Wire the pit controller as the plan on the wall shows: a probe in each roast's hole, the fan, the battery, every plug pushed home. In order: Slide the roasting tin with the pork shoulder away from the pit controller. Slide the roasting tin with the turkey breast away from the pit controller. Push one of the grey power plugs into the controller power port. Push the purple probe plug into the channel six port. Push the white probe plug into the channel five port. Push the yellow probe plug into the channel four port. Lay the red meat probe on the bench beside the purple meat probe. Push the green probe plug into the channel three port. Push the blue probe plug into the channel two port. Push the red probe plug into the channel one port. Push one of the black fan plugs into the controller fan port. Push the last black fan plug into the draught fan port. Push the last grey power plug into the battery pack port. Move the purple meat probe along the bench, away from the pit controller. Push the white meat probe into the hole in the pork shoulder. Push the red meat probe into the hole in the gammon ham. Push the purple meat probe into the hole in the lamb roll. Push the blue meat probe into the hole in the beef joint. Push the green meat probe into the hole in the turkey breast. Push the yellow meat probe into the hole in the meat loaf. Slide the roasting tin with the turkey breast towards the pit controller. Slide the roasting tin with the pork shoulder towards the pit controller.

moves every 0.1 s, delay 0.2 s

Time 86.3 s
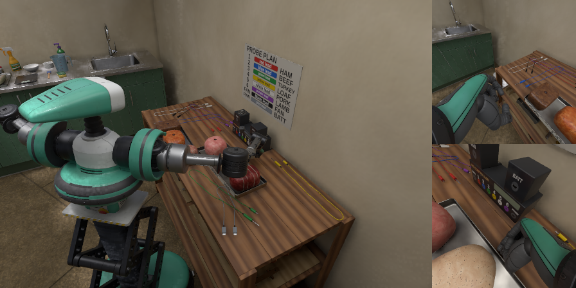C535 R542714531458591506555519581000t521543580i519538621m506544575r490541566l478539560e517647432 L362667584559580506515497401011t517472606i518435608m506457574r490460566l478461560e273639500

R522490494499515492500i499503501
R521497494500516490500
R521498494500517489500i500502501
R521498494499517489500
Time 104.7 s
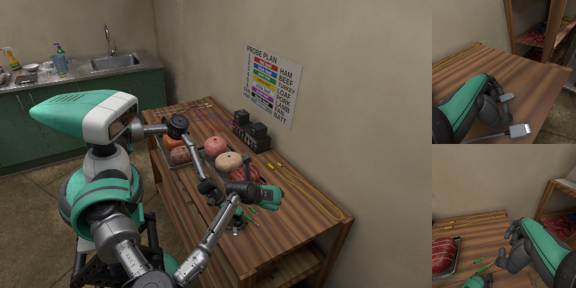C535 R542667410500581559600503495011t518528606i518566607m506544574r490540566l479539560e470641312 L518728418504591459400505500009t518470606i518437608m506457574r490460566l478461560e455658510

Lt499497501i501505500
Lt499498499i501505498l501500499
Lt500488494i502513492m500500497r500500497l501500498
Lt501479488i504520485l501500497
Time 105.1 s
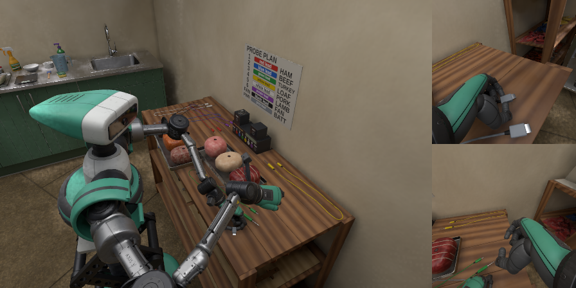C535 R542667410500581559600503495011t518528606i518566607m506544574r490540566l479539560e470641312 L518728418504591459400505500005t519468606i518440609m506457574r490460566l478461560e455658510

L501501500t502477487i505521484m500500497r500500497
L501497500t502475485i505524483m500500497r500500497l501500497
L501491500i505524483m500500497r500500497
L501483500t502477486i505523484m500500497r500500497l501499498e501487502
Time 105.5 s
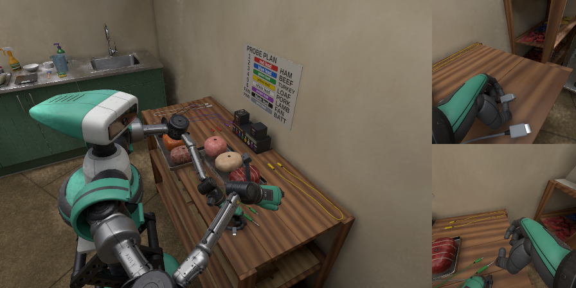C535 R542667410500581559600503495011t518528606i518566607m506544574r490540566l479539560e470641312 L518728418504591459400505500004t519468606i518440608m506457570r490460562l479461556e455658510

L499477500t501481489i504519487m500500497r500500497l500500498e501483503
L499477500t500485491i503516490m500500497l500500498e500483504
L499480500500501500500t500488493i503513492m500500497r500499497l500500498
L500487500m500500497l500499498
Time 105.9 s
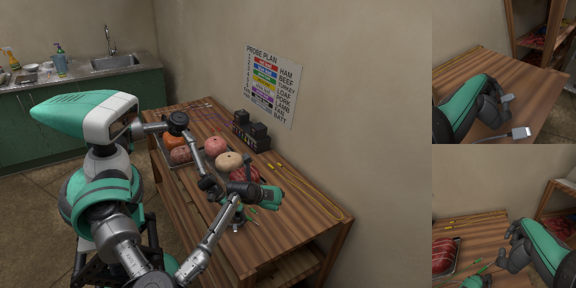C535 R543667410500581559600503496011t518528606i518566607m506544574r490540566l479539560e470641312 L518720418505591459400505500004t519468607i518440609m506457566r490460559l479461554e455652511

hold
hold
Lt500488494m500499499r500499499l500499499
hold
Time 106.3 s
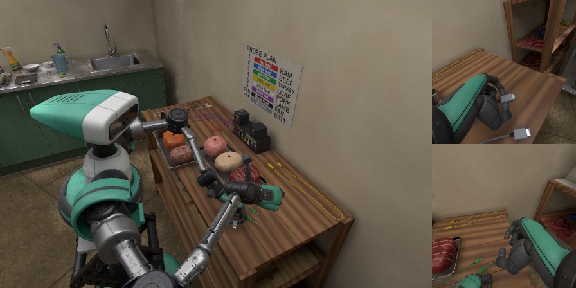C535 R543667410500581559600503495011t518528606i518566607m506544574r490540566l479539560e470641312 L518717418504591459400505501004t519467606i521440609m506457563r490459557l479460552e455650511

hold
Lm500499500r499499499l500499500
L500493500
L500481500499501499500
L499465500498502498500
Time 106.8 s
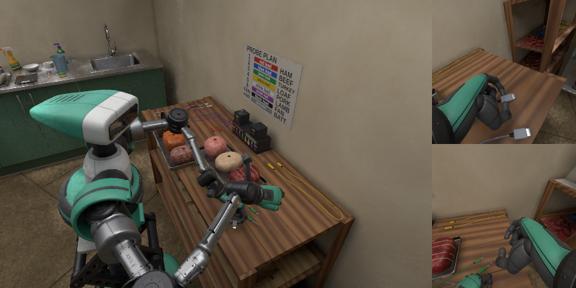C535 R543667410500581559600503495011t518528606i518566607m506544574r490540566l479539560e470641312 L518717418504591459400505501004t519467606i521440609m506455563r490458556l478458551e455650512

L498453500497504497500e493474511
L498445500496504497500e492469511
L497442499495504498500t502487493i500514491r500499500e491470510
L494443498495504498500t502488494i500513492e490473509
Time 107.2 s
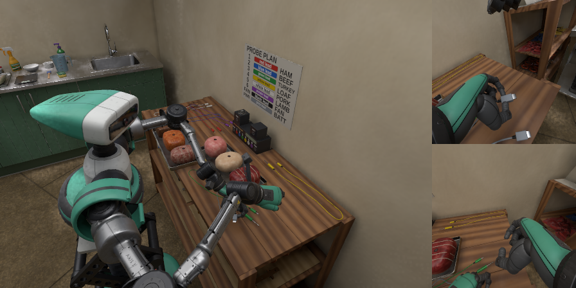C535 R543667410500581559600503496011t518528606i518566607m506544574r490540566l479539560e470640312 L518702418506590456400508504005t519467606i521440609m506455563r490458556l478458551e453641515

L493442497496505498500t502486492i500515490
L492443497496505497500t501488494i499513492
L490444496496505497500
L488444495496504498500i503512493e488477506
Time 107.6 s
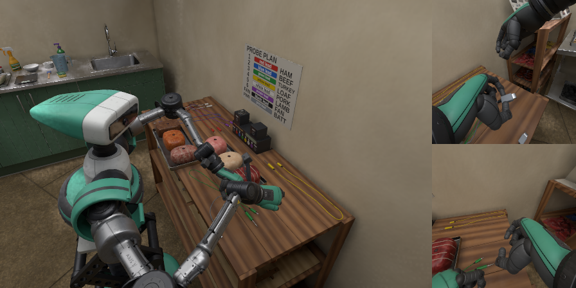C535 R543667410500581559600503496011t518528606i518566607m506544574r490540566l479539560e470640312 L516679417506587450401512509005t519467606i520440609m506455563r490457556l478458551e448630519

L487444494496504498500i503512493e489478504
L485444493495504498500e490480502
L484446493496504498500e491484502
L485444493496505497500e491483501
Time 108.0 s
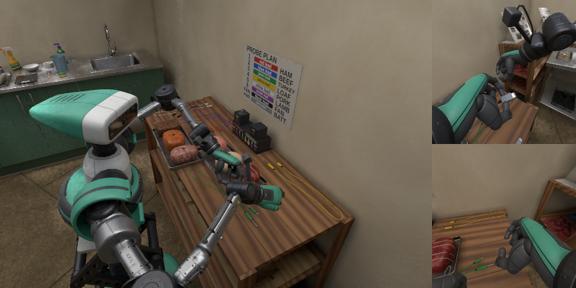C535 R543667410500581559600503496011t518528606i518566607m506544574r490540566l479539560e470641312 L512656415506583445402517514005t520467606i521440609m506455563r490457556l478458551e444622521

L485445494496505497500e493487500
L486444494495504497500e494487498
L488444495495504498500e495487497
L490446495496504498500e497488495
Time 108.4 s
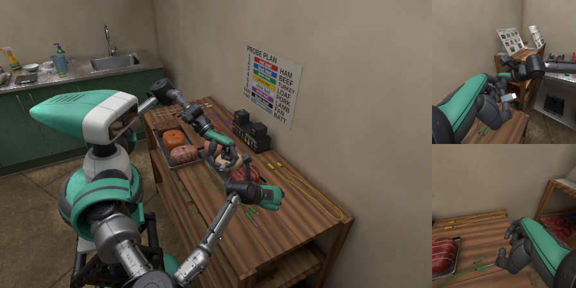C535 R543667410500581559600503496011t518528606i518566607m506544574r490540566l479539560e470641312 L505633412506580440404522519005t520467606i521440609m506455563r490457556l478458551e441616521

L492450496496504498500e499490494
L494456497496504498500e500491493
L495458498496503498500
L496459499497503498500
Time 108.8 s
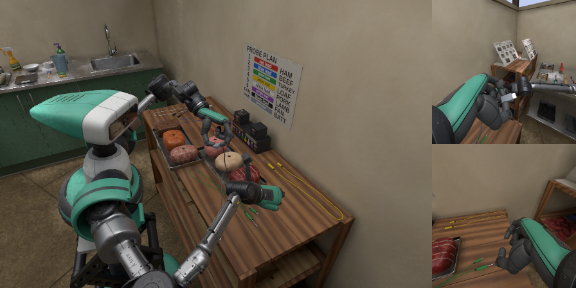C535 R543667410500581559600503495011t518528606i518566607m506544574r490540566l479539560e470641312 L502612410505576435406526522005t520467606i521440609m506455563r490457556l478458551e440611518

L497460499497503498500
L498460499497503498500
L499460499497503498500
L499460500497503498500e501489488
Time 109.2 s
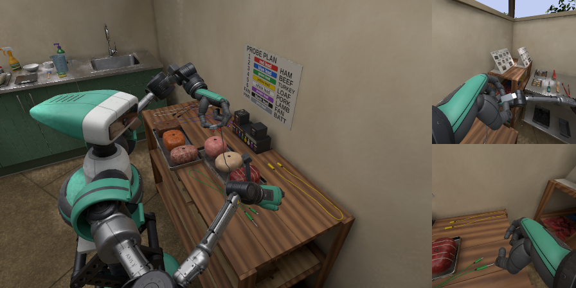C535 R543667410500581559600503495011t518528606i518566607m506544574r490540566l479539560e470641312 L500595410504573431408529525005t520467606i521440609m506455563r490457556l478458551e441608515

L500460500496503498500e500488487
L499460500496502498500
L500461500497502498500
L500462500497503498500t502488494
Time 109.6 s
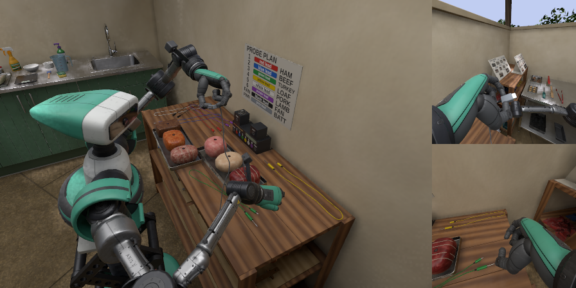C535 R543667410500581559600503495011t518528606i518566607m506544574r490540566l479539560e470641312 L500578409503569428410533527005t520467606i521440609m506455563r490457556l478458551e441604509

L500466499497503498500
L499475500
L499487500
hold
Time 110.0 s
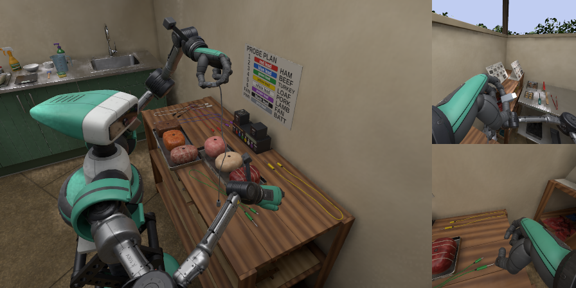C535 R543667410500581559600503495011t518528606i518566607m506544574r490540566l479539560e470641312 L500564409502567425411536529005t520467606i521440609m506455563r490457556l478458551e442600502

hold
hold
hold
hold
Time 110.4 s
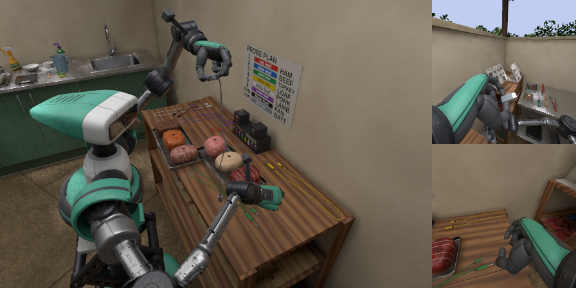C535 R543667410500581559600503495011t518528606i518566607m506544574r490540566l479539560e470641312 L500562409503566425411536529005t520467606i521440609m506455563r490457556l478458551e442600502

hold
hold
hold
hold
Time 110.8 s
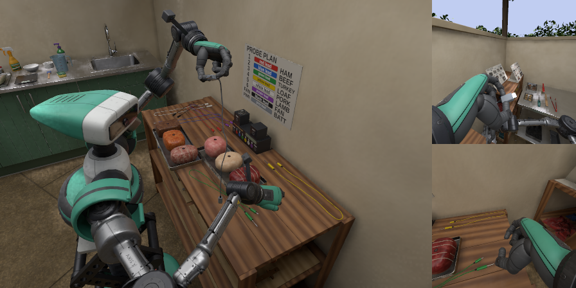C535 R543667410500581559600503495011t518528606i518566607m506544574r490540566l479539560e470641312 L500562409503566425411536529005t520467606i521440609m506455563r490457556l478458551e442600502

hold
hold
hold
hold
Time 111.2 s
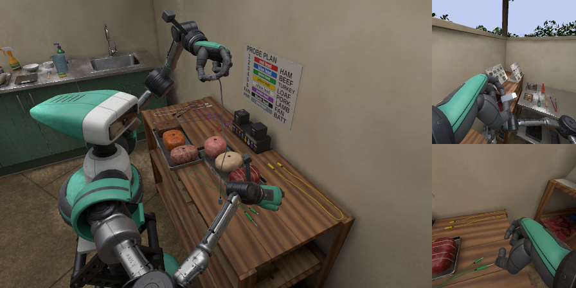C535 R543667410500581559600503495011t518528606i518566607m506544574r490540566l479539560e470641312 L500562409503566425411536529005t520467606i521440609m506455563r490457556l478458551e442600502

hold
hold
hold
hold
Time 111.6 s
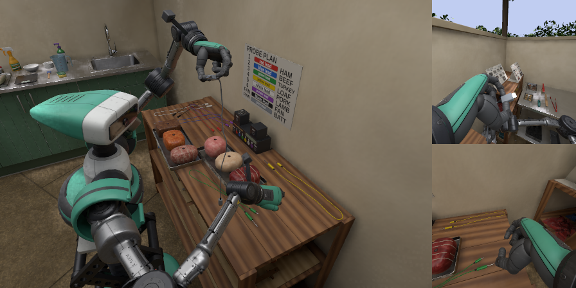C535 R543667410500581559600503495011t518528606i518566607m506544574r490540566l479539560e470641312 L500562409503566425411536529005t520467606i521440609m506455563r490457556l478458551e442600502

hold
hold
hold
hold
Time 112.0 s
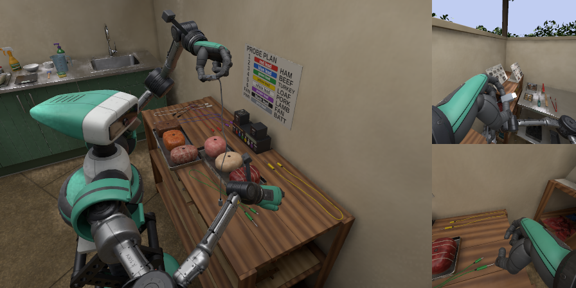C535 R543667410500581559600503495011t518528606i518566607m506544574r490540566l479539560e470641312 L500562409503566425411536529005t520467606i521440609m506455563r490457556l478458551e442600502

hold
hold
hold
Lt503488494
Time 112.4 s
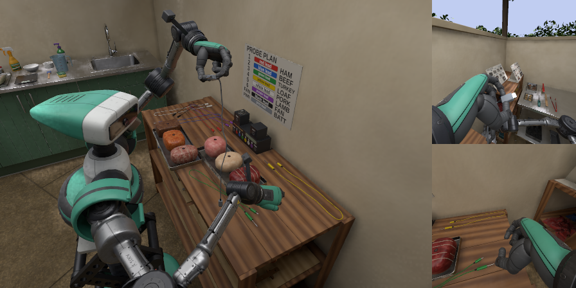C535 R543667410500581559600503495011t518528606i518566607m506544574r490540566l479539560e470641312 L500562409503566425411536529005t520467606i521440609m506455563r490457556l478458551e442600502

hold
hold
hold
hold
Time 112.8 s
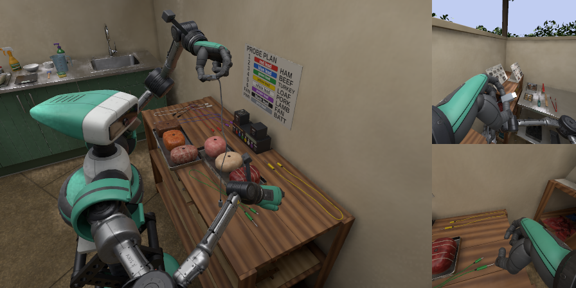C535 R543667410500581559600503495011t518528606i518566607m506544574r490540566l479539560e470641312 L500562409503566425411536529005t521468606i521441609m506455563r490457556l478458551e442600502

hold
hold
hold
hold
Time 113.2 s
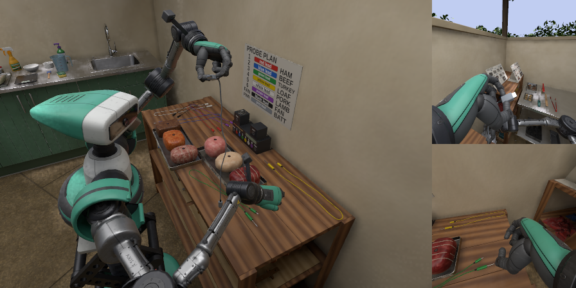C535 R543667410500581559600503495011t518528606i518566607m506544574r490540566l479539560e470641312 L500562409503566425411536529005t522468606i521441609m506455563r490457556l478458551e442600502

hold
hold
hold
hold
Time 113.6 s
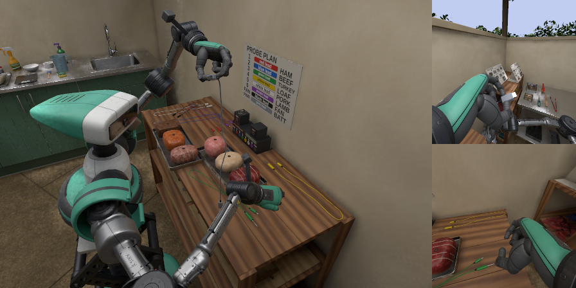C535 R543667410500581559600503495011t518528606i518566607m506544574r490540566l479539560e470641312 L500562409503566425411536529005t522468606i521441609m506455563r490457556l478458551e442600502

hold
hold
B500500497
B500500487
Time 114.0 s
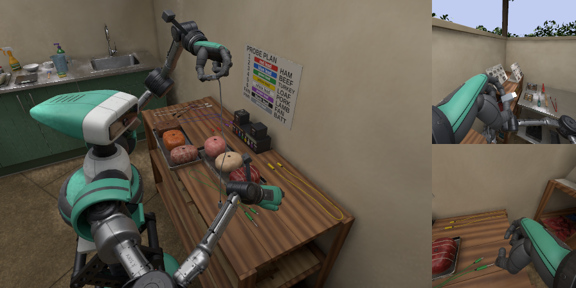C535 R543667410500581559600503495011t518528606i518566607m506544574r490540566l479539560e470641312 L500562409503566425411536529005t522468606i521440609m506455563r490457556l478458551e442600502

B499499473
B499499458
B498499445
B498499434
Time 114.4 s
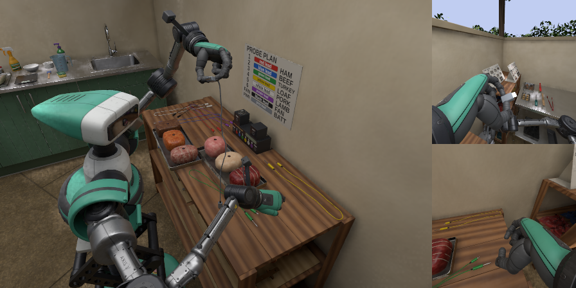C535 R541667400504581558599503489011t518528606i518566607m506544574r490540566l479539560e462641307 L499562403498566425414536535005t522468606i521440609m506455563r490457556l478458551e447600498

B497499427
B498499422
B498499422
B498499425
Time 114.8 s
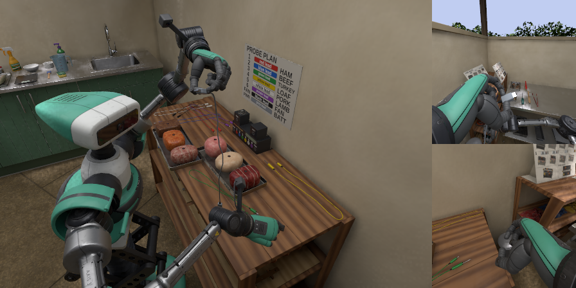C535 R534667371516581557595503469011t518528606i518566607m506544574r490540566l479539560e438641296 L493562382483566427422536551005t522468606i521440609m506455563r490457556l478458551e461600486

B498499433
L499499501 B498499442
B499499455
B499499470
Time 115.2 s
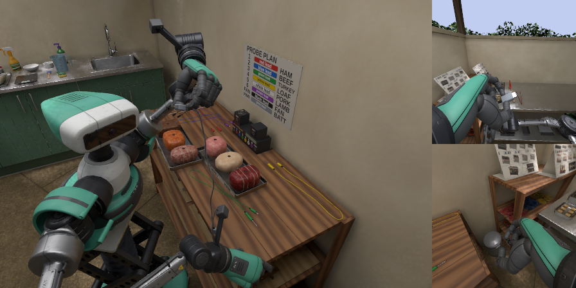C535 R522667345526581553587503452011t518528606i518566607m506544574r490540566l479539560e413641290 L483562364469566432434536565005t522468606i521440609m506455563r490457556l478458551e472600473

B500500486
hold
hold
hold
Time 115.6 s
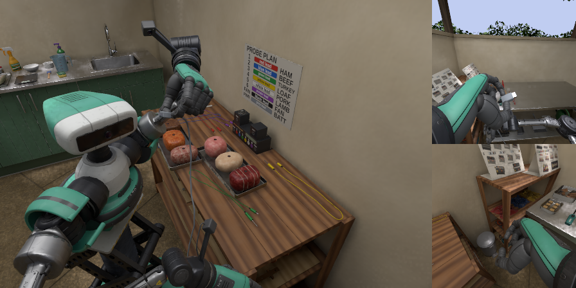C535 R517667339529581551585503447011t518528606i518566607m506544574r490540566l479539560e405641290 L480562359465566434437536569005t522468606i521440609m506455563r490457556l478458551e475600468

hold
hold
hold
hold
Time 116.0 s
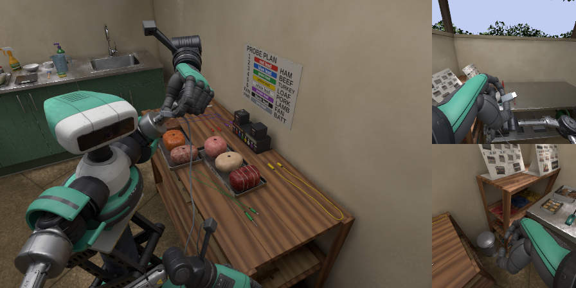C535 R517667339529581551585503447011t518528606i518566607m506544574r490540566l479539560e406641290 L480562359465566434437536569005t522468606i521440609m506455563r490457556l478458551e475600468

hold
L510499509499496498500
L520499517498493496500
L529499525496490495500
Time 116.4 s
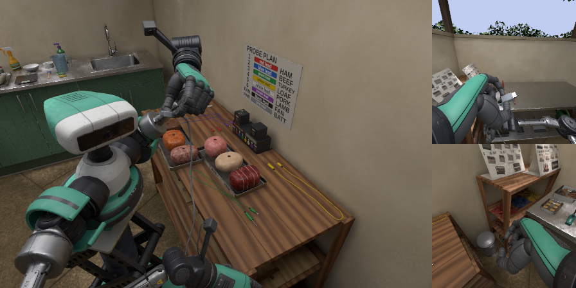C535 R517667339529581551585503447011t518528606i518566607m506544574r490540566l479539560e406641290 L481562360467566433436537568005t522468606i521440609m506455563r490457556l478458551e475600469

L532500527496489494500
L533500529496488494500
L532500528497488494500e498505528
L532500527497488494500
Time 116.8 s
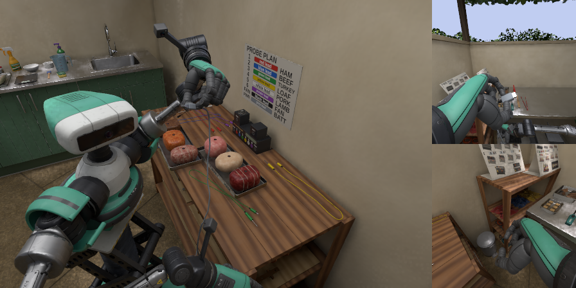C535 R517667339529581551585503447011t518528606i518566607m506544574r490540566l479539560e406641290 L494562370483564425430546555005t522468606i521440609m506455563r490457556l478458551e476603480

L532499527496488493500
L533500527496488494500
L533500527496488494500
L533500527496488494500
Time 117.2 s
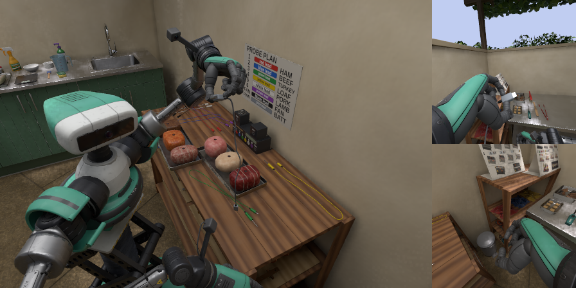C535 R517667339529581551585503447011t518528606i518566607m506544574r490540566l479539560e406641290 L508562381502561421427554541005t522468606i521440609m506455563r490457556l478458551e476605490

L533500527496488494500e496505519
L533500526497488494500
L533500526496488494500
L533501526496488494500
